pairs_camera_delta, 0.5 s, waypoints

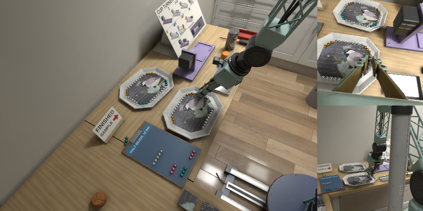R 217 -70 932, -36 34 87, 52 -70 49, 17. Camera 756, -6 -60 -80

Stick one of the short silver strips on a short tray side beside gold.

position x=-2 y=+0 z=+0 rotation rx=+0.0 ry=+0.0 rz=+0.0 grip=-17
